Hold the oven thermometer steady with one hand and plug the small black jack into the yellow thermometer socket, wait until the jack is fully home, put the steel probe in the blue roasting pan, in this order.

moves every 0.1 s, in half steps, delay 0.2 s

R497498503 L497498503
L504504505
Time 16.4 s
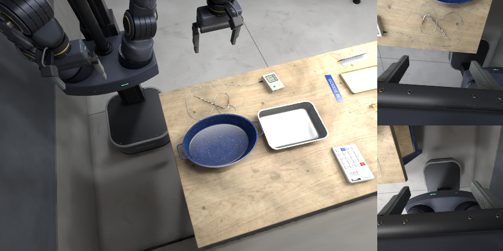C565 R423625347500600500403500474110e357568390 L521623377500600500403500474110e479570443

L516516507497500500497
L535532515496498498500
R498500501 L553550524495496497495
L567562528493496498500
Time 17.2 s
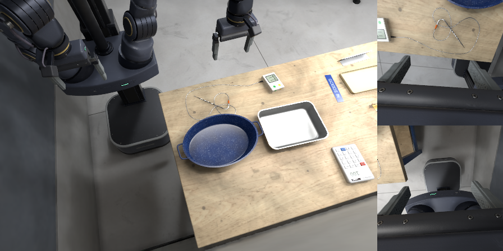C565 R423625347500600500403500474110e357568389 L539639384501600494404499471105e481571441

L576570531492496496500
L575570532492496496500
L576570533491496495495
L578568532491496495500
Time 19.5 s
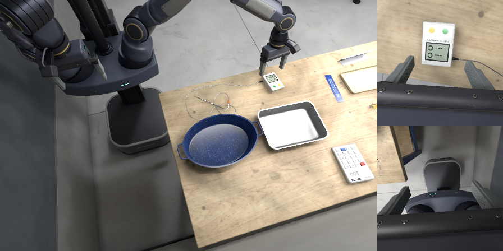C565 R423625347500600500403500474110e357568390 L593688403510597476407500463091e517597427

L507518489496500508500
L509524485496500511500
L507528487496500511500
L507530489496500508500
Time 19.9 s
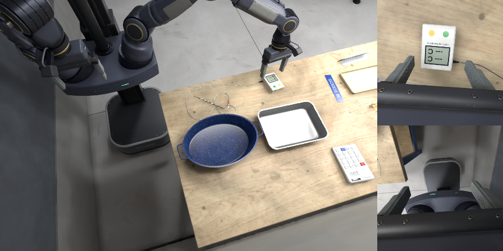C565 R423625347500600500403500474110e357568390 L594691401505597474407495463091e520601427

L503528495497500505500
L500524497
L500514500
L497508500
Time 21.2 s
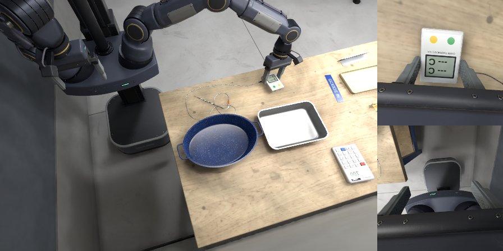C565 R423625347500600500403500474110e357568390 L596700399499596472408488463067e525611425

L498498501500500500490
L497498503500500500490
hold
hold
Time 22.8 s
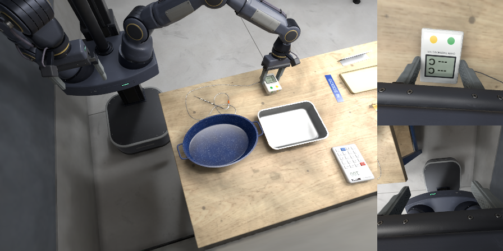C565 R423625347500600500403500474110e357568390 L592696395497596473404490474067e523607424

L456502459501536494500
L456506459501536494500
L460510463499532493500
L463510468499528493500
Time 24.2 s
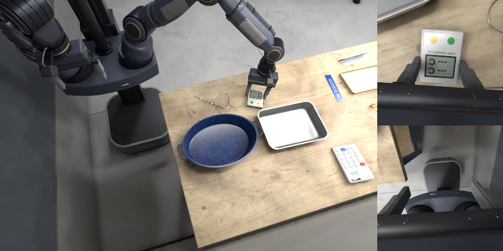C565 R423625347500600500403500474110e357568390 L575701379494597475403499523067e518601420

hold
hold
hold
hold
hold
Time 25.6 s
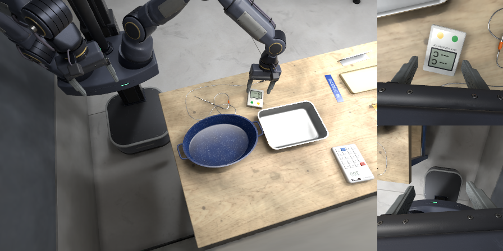C565 R434631347508599492412503452092e360568389 L576694381499597477400500504078e515597421

R547526501491470486494 L508494516504464502496
R548526502493470488500 L508494516506464501500
R547524503494470487494 L509496514506464501497
R547524503493470485500 L510496515503464500500
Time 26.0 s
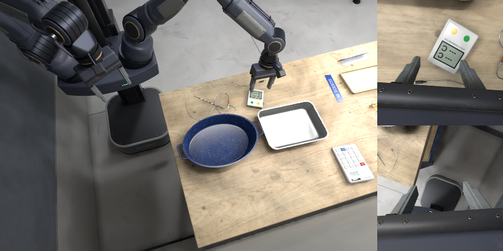C565 R444636347517598489424506436081e363569386 L578693383504598479402500481070e513595419

R547524503496470485494 L508496516503464500496
R548526505496470485500 L507494518504464502500
R549526504496470485495 L508494516505462503497
R548526505497470484500 L508496516504462502500
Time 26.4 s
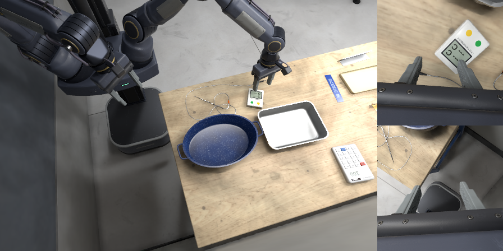C565 R454642347528595490440509420069e366571383 L581693386508598484410500456063e512594417

R548524505499470486494 L507496515504464502496
R545522505499470486500 L505494516503464503500
R548524505500470484495 L507494515503464503496
R546524506502470483500 L507496515503464503500
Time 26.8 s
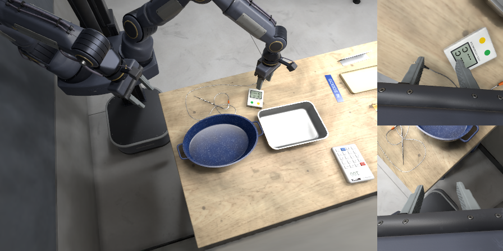C565 R466648347541591497464513408058e371574377 L583692390510599490428500431056e512595414

R546524506503470485494 L507496515503464503497
R546524506503470485500 L507494518503464503500
R545524507503472485494 L505494516501464504496
R545524507503470485500 L505496516501464504500
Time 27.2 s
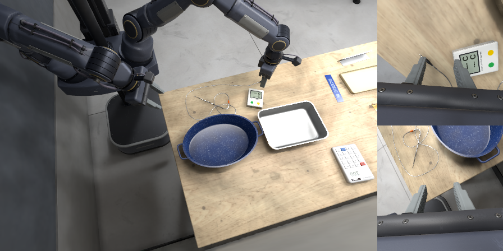C565 R477654348550586508487517402047e375580368 L585692393509599495449500414049e512596412

R545524507504470486494 L505496516501462504496
R545524507506470488500 L506496513501464504500
R545524507507470487495 L507494515501464504497
R543524509507470487500 L505494516501464504500
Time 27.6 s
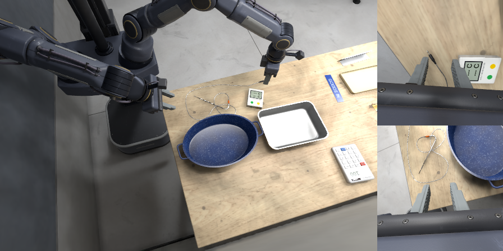C565 R487659349555580522510520402035e381590358 L587691396507600498475500403041e513598410

R543524509508470488494 L506494513501464504496
R544522510508470488500 L505494516501464504500
R543524509508472488496 L507496515498464504497
R538520508510474490500 L506496513498466504500
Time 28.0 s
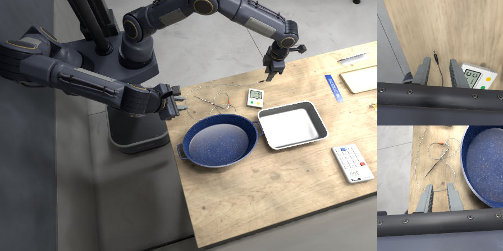C565 R497665350555574539534523409024e389604350 L589690399504600500501500400034e514601409

R532520508508476491500 L503496513500468503500
R523514507506482492500 L502496509500476503500
R514508504505488496500 L501496507500486503500
R505502503 L499496506500492500500
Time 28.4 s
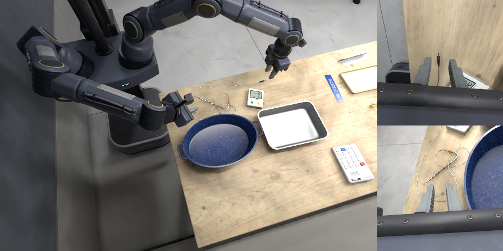C565 R506670351551567553552525418020e401620348 L590690401501600500526500403031e516603409

R500500503500498500497
hold
hold
hold
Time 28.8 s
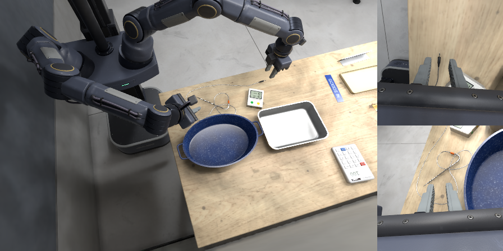C565 R507670352550566557555526421020e405625349 L591690402500600500531500405031e517604409

hold
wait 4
R495496504
hold
hold
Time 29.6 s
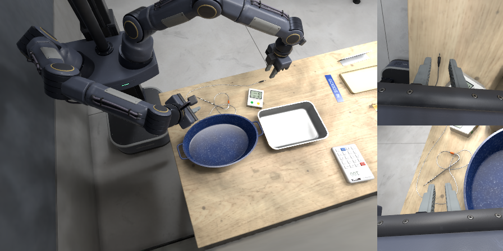C565 R507670352550566556555526421017e405625349 L591690402501600500530500405031e517604409

R496498501
hold
L496498501500500500497
L498504501
L498512501
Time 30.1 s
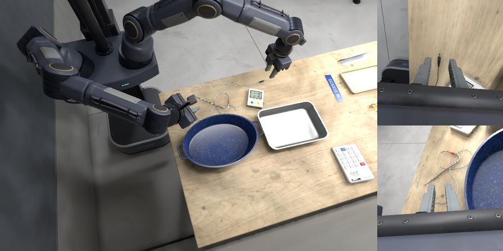C565 R507670352550566556555526421017e405624349 L591690402501600500530500405031e517604409

L500524503
L498534504498498501490
L500538503
L498534501
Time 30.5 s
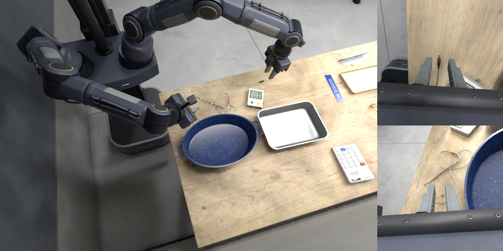C565 R507670352550566556555526421017e405624349 L591693402500600500530500405028e517605409

L498526501
L497520503
L498510501
L498506501
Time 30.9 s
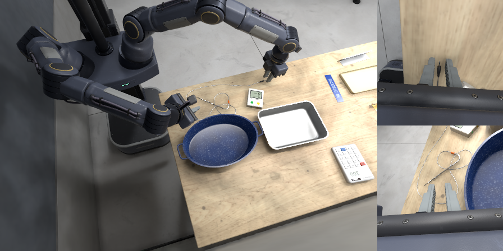C565 R507670352550566556555526421017e405624349 L591700402500600500531500405018e520609408

hold
hold
L497498503500500500482
hold
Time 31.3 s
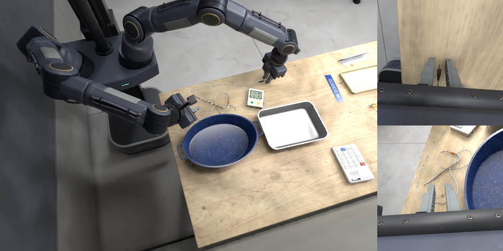C565 R507670352550566556555526421017e405624349 L591703402500600500531500405018e520610408

hold
L497496500
hold
hold
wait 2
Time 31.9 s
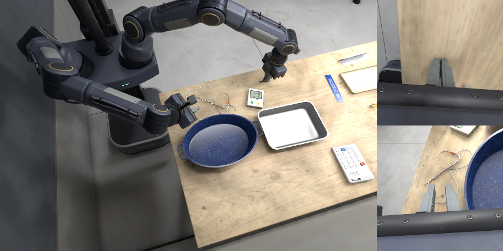C565 R507670352550566556555526421017e405624349 L591703402499600500531500405002e520610408

L497488500
L493476498499498498500
L481462490495498497500
L465454479489496496500
L444454463484494493500e452434501
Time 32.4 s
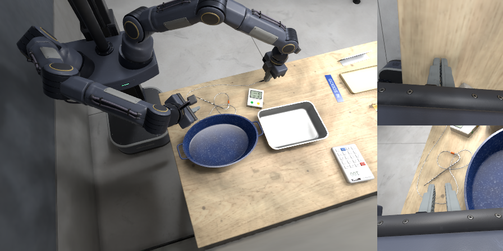C565 R507670352550566556555526421017e405624349 L591700402500600500532500405001e519609408

L428456450480492491500
L416456442475490492500
L415456440474490490500
L415458440476490489500
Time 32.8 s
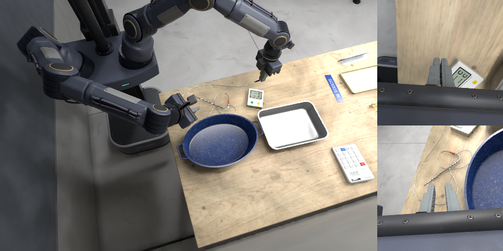C565 R507670352550566556555526421017e405624349 L582693396504599491534490407001e509595410

L414460441476490489500
L412466446476490489500
L406474448474490487500
L404484452474490487500
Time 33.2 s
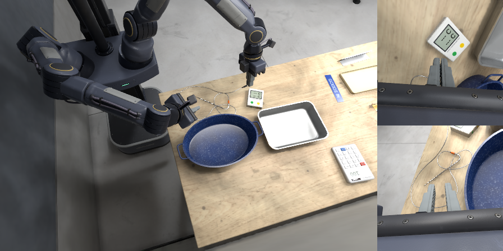C565 R507670352550566556555526421017e405625349 L563683382514595471540468414001e495580419

L402492456474490487500
L420496465481492490500
L437496474485494491500
L445496477487496493500
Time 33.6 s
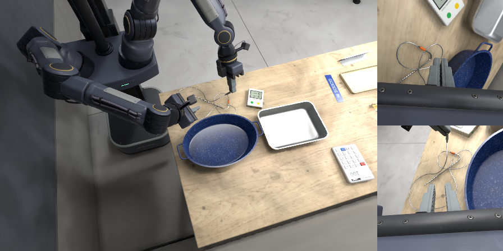C565 R507670352550566556555526421017e405625349 L545680373524587457542451424001e485572431

L449498482489496493500
L459498487491496495500e511502522
L470496488493498495500e515506521
L475496492493498495500
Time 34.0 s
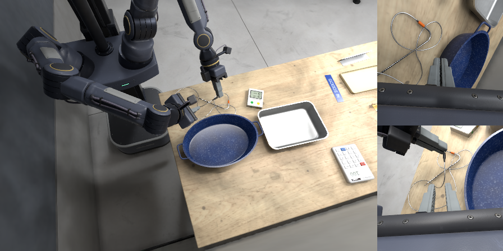C565 R507670352550566556555526421017e405625349 L531680367532580449542440432001e483571436

L472496492495498497500
L471496487492498496500
L473498489492498496500
L474498490493498495500
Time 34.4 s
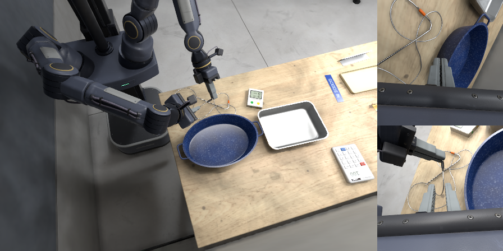C565 R507670352550566556555526421017e405625349 L525679365535577446542436436001e485572440

L470496488493498495500
L467496488493498495500
L477498493495498497500
L489498499
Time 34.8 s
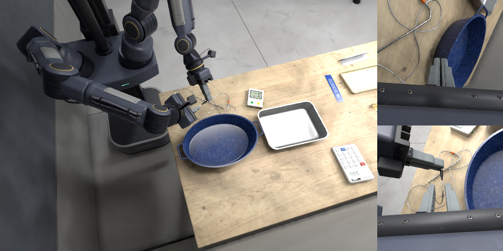C565 R507670352550566556555526421017e405624349 L520679362539572443541431440001e486573440

hold
hold
R499502506
R503508510
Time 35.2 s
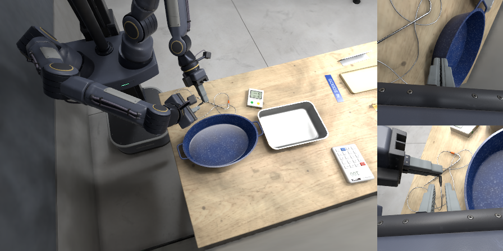C565 R507670352550566556555526421017e405624349 L517679361540571442540429442001e486573439

R510514515
R514520520499502498500
R514520520
R512518518
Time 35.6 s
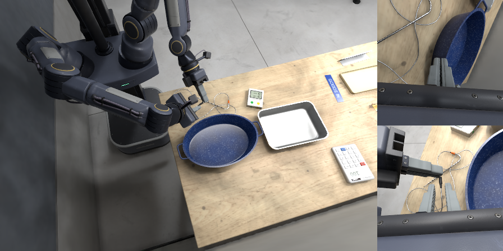C565 R508671353550566556555526421017e406625349 L517679361540571442540429442001e486573439

R511516517
R507512515
R503506510
R502504506
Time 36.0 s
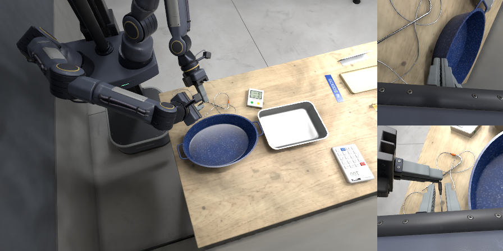C565 R511676357551566556555525420017e408627351 L517679361540571442540429442001e486573439

hold
hold
hold
R497498503500500500483
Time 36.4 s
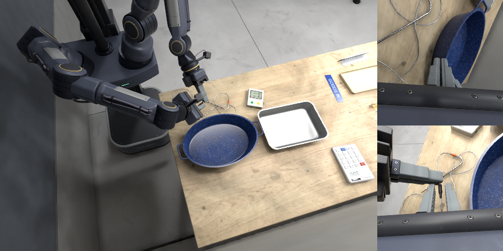C565 R513678358551566556555525420017e409628351 L517679361540571442540429442001e486573439

hold
hold
hold
hold
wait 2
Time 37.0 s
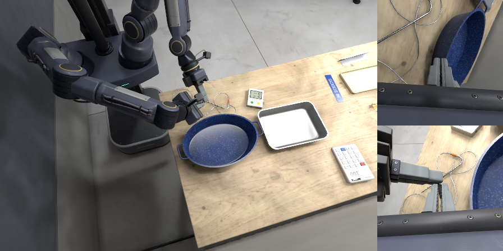C565 R513678358551566556555525420006e409628351 L517679361540571442540429442001e486573439

hold
L498498501500500500515
hold
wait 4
L501498504
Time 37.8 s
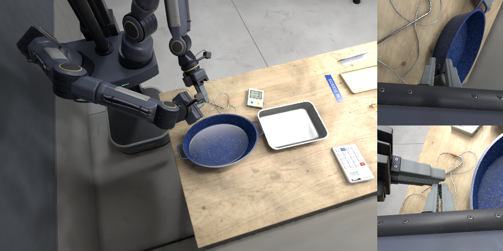C565 R513678358550566556555525420005e409628351 L517679361540571442540429442016e486573439

L505496509
L517494517501498502506
L529494526503496503500
L534496526505492506514
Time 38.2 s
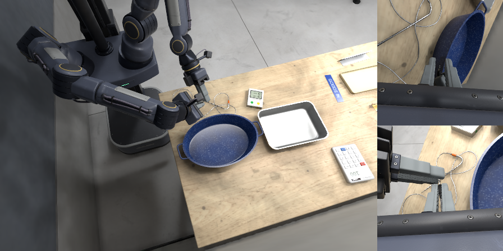C565 R513678358550566556555525420005e409628351 L518679362540571442540429442016e486573440

R500498503499500498500 L532498520506492508500
R501498504 L527500511506492508500
R502498506499500498500 L524502511506492508500
R501498504497500497500 L523502509506492508500
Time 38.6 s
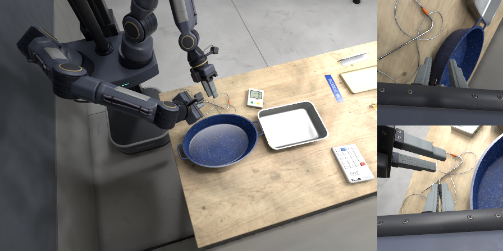C565 R513678359551566555555525420005e409628351 L525679366539575447547434441030e484572441

R501498504 L516500507504494505500
L505498503e496498488
Le493496488
hold
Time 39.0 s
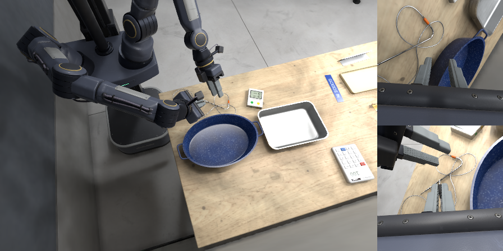C565 R514678359552566555555523420005e409628351 L530679367538578451552438442030e484572440

hold
Le494498489
hold
hold
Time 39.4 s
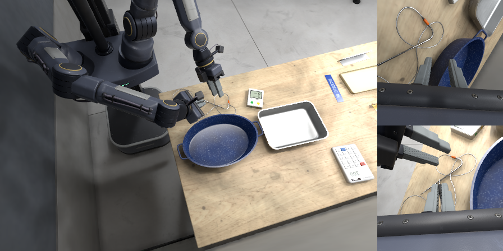C565 R514678359552566555555523420005e409628351 L530679368538578451552438442030e483571438

Le497498490
hold
hold
Le495498491
